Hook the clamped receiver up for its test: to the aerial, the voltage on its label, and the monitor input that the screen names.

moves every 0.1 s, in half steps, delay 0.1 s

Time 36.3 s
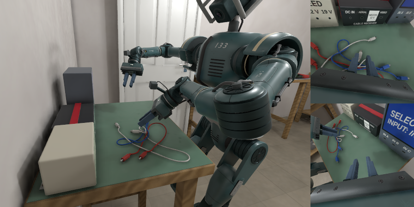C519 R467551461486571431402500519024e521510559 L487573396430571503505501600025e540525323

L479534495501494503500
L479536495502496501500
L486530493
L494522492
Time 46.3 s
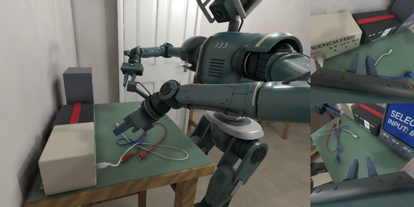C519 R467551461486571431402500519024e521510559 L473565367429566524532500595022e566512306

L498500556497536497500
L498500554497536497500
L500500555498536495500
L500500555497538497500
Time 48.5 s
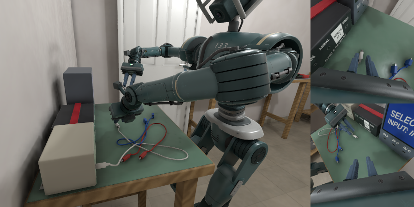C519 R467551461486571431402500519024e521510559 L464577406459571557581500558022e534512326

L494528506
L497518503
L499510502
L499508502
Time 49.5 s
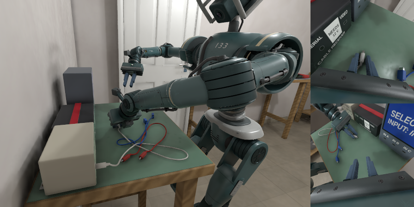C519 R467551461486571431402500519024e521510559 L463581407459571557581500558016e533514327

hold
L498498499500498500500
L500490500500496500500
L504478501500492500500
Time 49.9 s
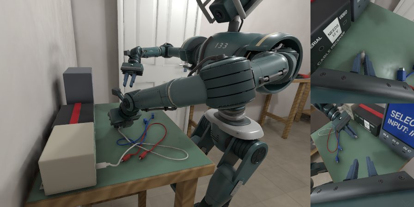C519 R467551461486571431402500519024e521510559 L462581407458571557580500559012e533513327

L508462501500484500500
L510450501500476500500
L510452501500470500500e506472494
L508460501500464500500e503494497
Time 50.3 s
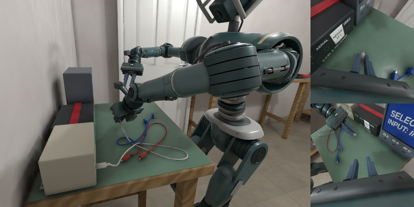C519 R467550461486571431402500519024e521510559 L464572408451571550572501569012e534506326

L503476497502462501500e504516495
L497490490502462501500e498526499
Re498504499 L496500488502462501500e496528505
L496500488502462501500e493526508
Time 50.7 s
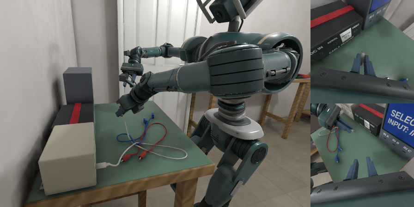C519 R467551461486571431402500519024e521510559 L464568406439571535551501586012e534510326

L496504488502462501500e489526513
L494506485502462501500e485520518
L496504486502462501500
L496504486500462500500
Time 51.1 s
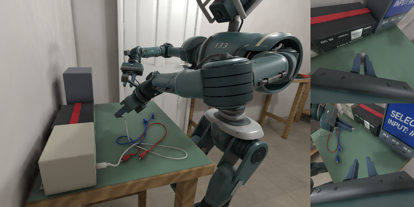C519 R467551461486571431402500519024e521510559 L464569404432571520528500596012e532514328

L494504485500462500500
L494506485500462500500
L494506485500462500500
L492506487500464500500
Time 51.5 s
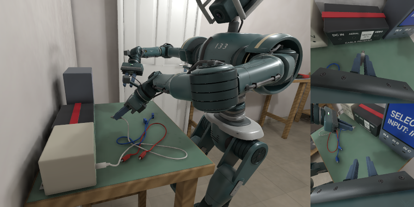C519 R467550461486571431402500519024e521510559 L463571400430571498497500600012e527518334

L484510486500464500500
L475514487502466501500e479510537
L467512486500476500500
L462508487500484500500
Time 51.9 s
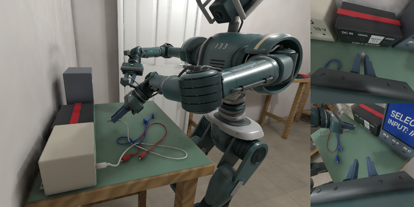C519 R467550461486571431402500519024e521510559 L459573397432571480472500596012e523520341

L472506490
L482502496
hold
L496498499
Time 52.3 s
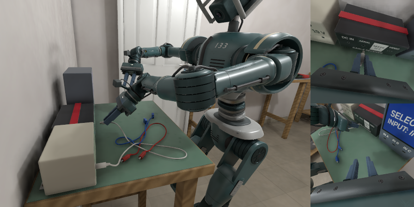C519 R467551461486571431402500519024e521510559 L454574395433571477467500595012e523521343

hold
hold
hold
L495500496499496502500
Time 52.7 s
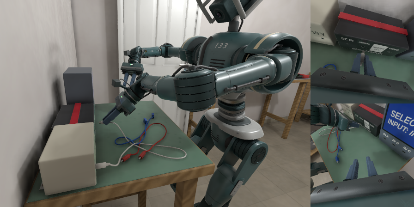C519 R467551461486571431402500519024e521510559 L454574395433571477468500595012e523521343

L488500492499492502500
L484500492500494500500
L485500495
L485498495500498500500
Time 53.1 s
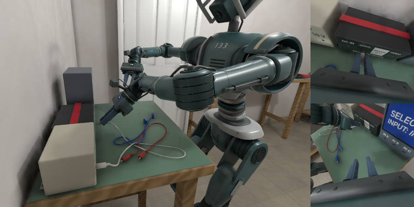C519 R467551461486571431402500519024e521510559 L451574394434571474464500593012e522521344

L483498494
L481498494
L478496490
L474496489
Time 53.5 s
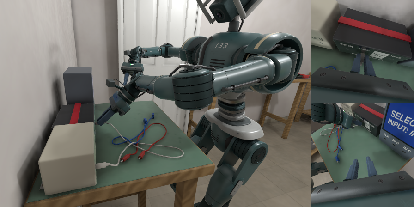C519 R467550461486571431402500519024e521510559 L449574393435571474463500593012e522521345

L474496489
L476496490
hold
L480496491
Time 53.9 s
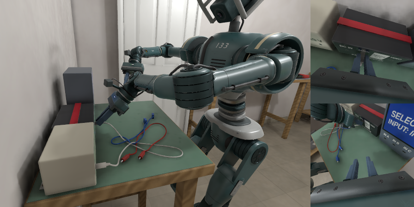C519 R468550461486571431402499519024e521510559 L448574393436572475464501593012e522521345

L486498493
L493498496
L501500498
L503500499
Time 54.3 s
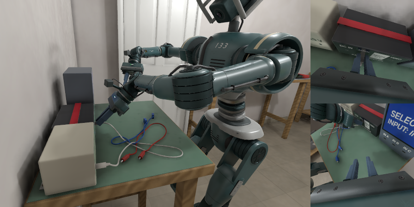C519 R467551461486571431402500519024e521510559 L448574393435571474463500593012e522521345

hold
hold
R503502484500502500497 L500498500500500500514
R508504465500502500497 L502498501
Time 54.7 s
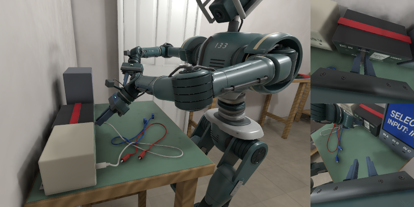C519 R467551460486571431402500520021e520510559 L448574393434571474464500593013e522521345

R513508437500504500500 L508492501
R518512415500508500500 L514484503
R522516400500510500500e424518451 L525470502500502500500
R524516394500510500500e418524438 L539462498498508499500
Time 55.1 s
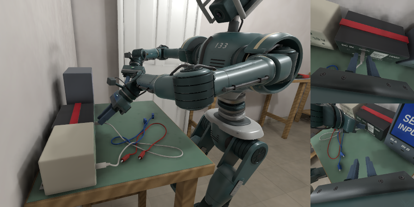C519 R471553444483571432403500525021e508514551 L451570393434570474464500593026e522520343

R524514392500510500500e415526427 L549462481498516499500
R524516394498512499500 L553468461500524500500
R522514391500512500500 L557472445500530500500e570472406
R524516392500510500500 L559474440500534500500e586466403
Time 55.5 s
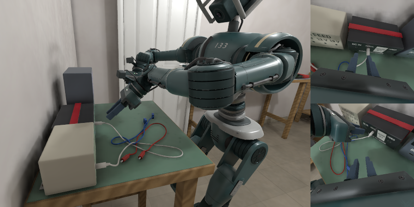C519 R475556424478571433405500531021e495519539 L461563388431570483477500597026e528516333

R524516394500510500500 L561476440499536497500e596472410
R523516396500512500500 L561478440499536497500e609480417
R522514393500512500500 L559474440498536499500
R524516392500510500500 L559476438498536499500
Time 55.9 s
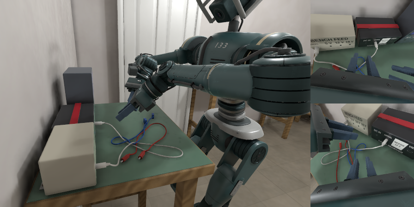C519 R481560398473571435408500539021e480528507 L475557374429571504506501600026e555509311

R524516394500510500500 L557476439498536499500
R523516396499510502500e497520379 L557478437499536497500
R522518400499508502500e505512387 L557478437499536497500
R517518407498508499500 L557476437498534499500
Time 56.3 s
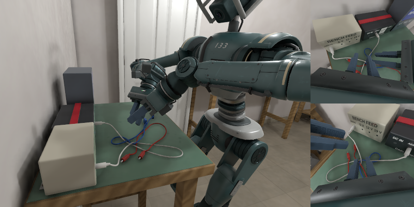C519 R486564376468571437411500545021e479533482 L488552361433571522532500595026e582506302

R509518429498506499500 L557476437498534499500
R503518454 L557476439498536499500
R499512478 L554478442498536499500
R498506493500500500500 L550480447499534497500
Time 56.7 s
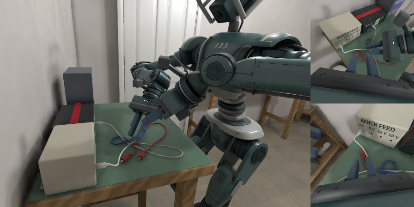C519 R487567365466571438412500548021e482535471 L500546348440571538554501584026e603508303

L539484460499526497500
R500502500 L527490476500518500500
L512496489
L503500497
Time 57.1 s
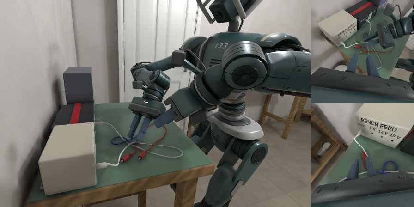C519 R487567365466571438412500548021e482535470 L506544342446570546565501576026e609508304

hold
hold
hold
R492508493
R485518482
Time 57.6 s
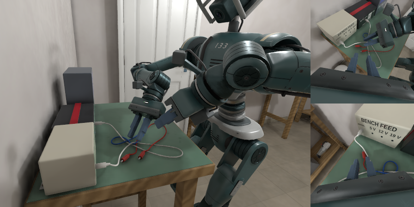C519 R486568364466571438412500548021e482535470 L506544342446571546565501576026e609508304

R480530472 L500500500
R477536469499500502500
R482536473
R490532480
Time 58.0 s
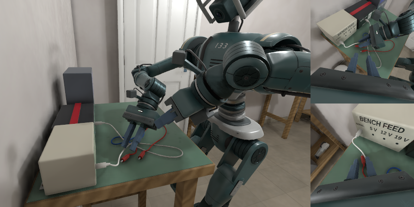C519 R482574359466571438412500548021e484537467 L506544342446571546565501576026e609508304

R501520485
R510512489
R513510492
R511512498
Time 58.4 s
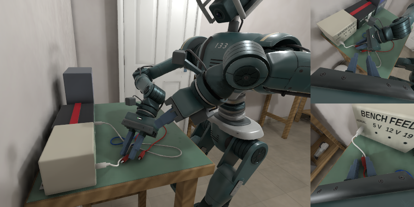C519 R483578356466570438412500548021e486539464 L506544342446571546565501576026e609508304

R504510499
R504510501
hold
hold
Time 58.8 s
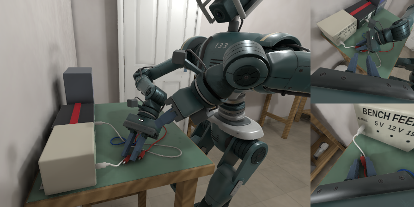C519 R483579356465570437412499548021e486540464 L506544342446571546565501576026e609508304

R504504501
R504500501501500496479
hold
hold
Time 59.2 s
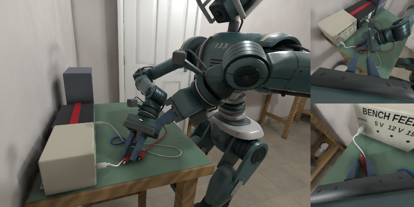C519 R483579356465570438413500548013e486540464 L506544342446571546565501576026e609508304

hold
R503500499
R504492499501504498500
R504480499500508500500
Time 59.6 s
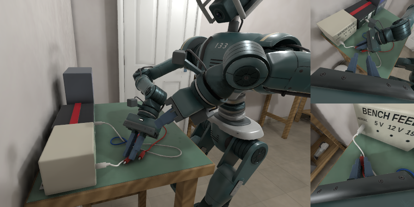C519 R484578356465571438413500549011e486540463 L506544342446571546565501576026e609508304

R506460500500516500500
R507448504500522500500e500476477
R504450512500528500500
R496460524500532500500
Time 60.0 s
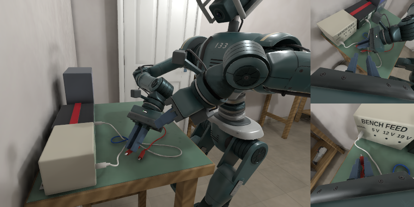C519 R485569357456571444421500562011e486536460 L506544342446571546565501576026e609508304

R482478547500534500500
R465494571500532500500
R453504588500532500500e477494554
R451510593502532501500e474482559
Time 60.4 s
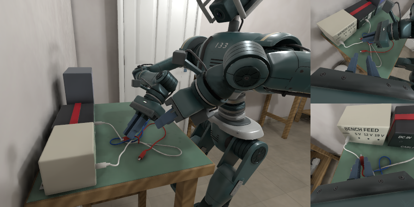C519 R479566371445570456438501579011e484536465 L506544342446571546565501576026e609508304

R450510591502532501500e481488557
R451512581500530500500e489500551
R452516555500530500500e491490526
R452518528502528501500e493482502
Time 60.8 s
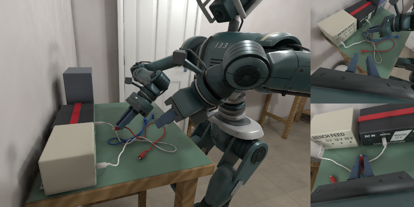C519 R469569387436570469457501590011e481534475 L506544342446571546565501576026e609508304

R456512506502522501500e496482486
R464508494500514500500e501494485
R474502491
R485500495
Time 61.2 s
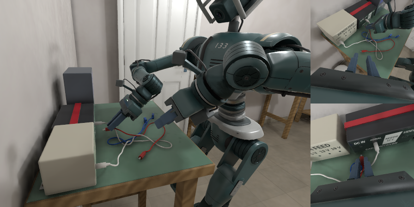C519 R461571387433571477468500595011e480532473 L506544342446571546565501576026e609508304

R494500498
R498500499
hold
hold
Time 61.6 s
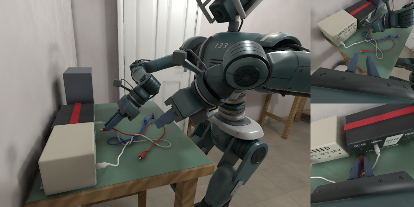C519 R460571387433570477468500595011e480532473 L506544342446571546565501576026e609508304

hold
hold
hold
R492498499
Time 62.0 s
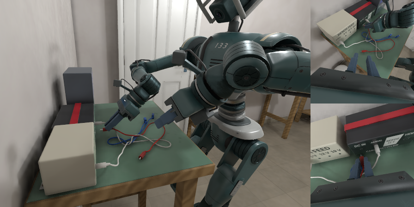C519 R460571387433570477468500595011e480532473 L506544342446571546565501576026e609508304

R485498499501502498500
R482498498
R482498496502502501500
R482498496
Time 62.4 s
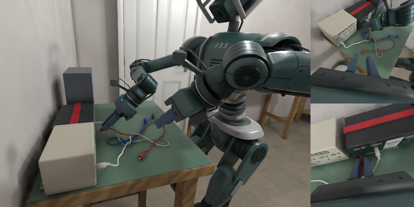C519 R456571386433571478469500595011e480531472 L506544342446571546565501576026e609508304

R482498496
R481498494
R475498492
R472498490
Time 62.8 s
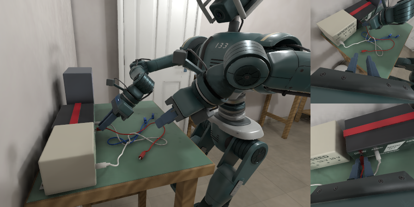C519 R454570385434572479469499595011e480531471 L507543342446571546565501576026e609508304

R469498492
R473498493
R477498494496500505500
R480498495
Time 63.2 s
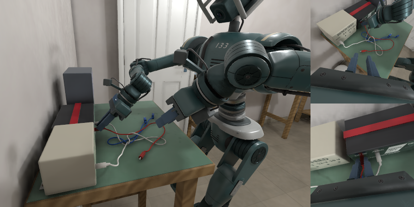C519 R453570385435573479469499595011e480530471 L507543342446571546565501576026e609508304

R486498497
R494500500
R502500501
hold
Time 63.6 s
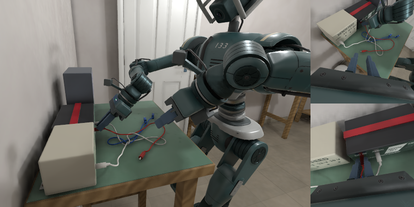C519 R453570385434571478469500595011e480531472 L506544342446571546565501576026e609508304

R502500501
hold
hold
R502500501500500500514
hold
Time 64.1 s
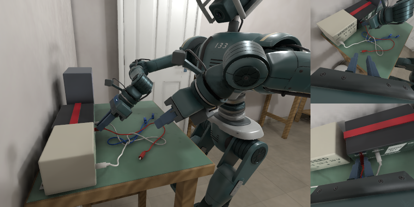C519 R453570385433571478469500595015e480531472 L506544342446571546565501576026e609508304

hold
hold
R504496501
R509488503
